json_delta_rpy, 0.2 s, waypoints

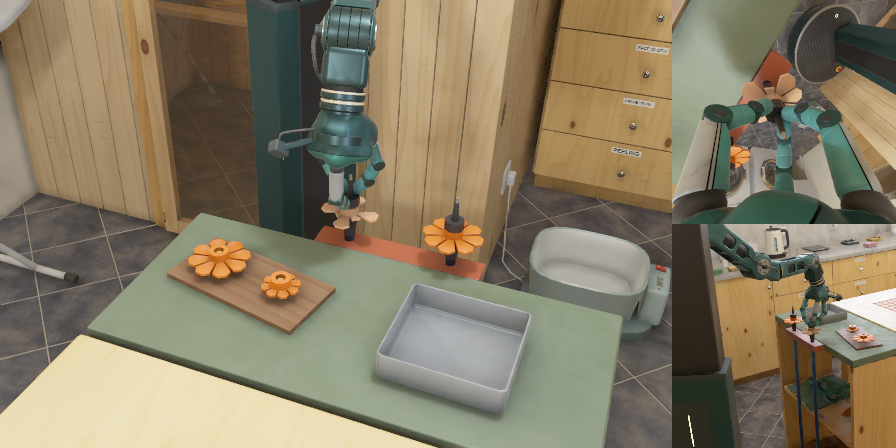R 441 -355 965, -18 25 -95, -55 77 31, 12, tips 0 -24 151, 5 3 149, -12 7 150. Base. Camera 1177 -996 1576, -63 53 -57, 64 77 1

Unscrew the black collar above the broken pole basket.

{"arm": {"position": {"x": 1.1, "y": -3.2, "z": -3.2}, "rotation": {"roll": -0.7, "pitch": -0.7, "yaw": 0.2}, "grip": 0.17, "thumb": {"thumb_x": 0.0, "thumb_y": 28.5, "thumb_z": -16.0}, "index": {"index_x": -24.5, "index_y": -14.0, "index_z": -25.5}, "middle": {"middle_x": 28.5, "middle_y": -16.5, "middle_z": -26.0}}, "base": {"forward": 0.4, "left": 0.0, "turn_left": 0.0}}
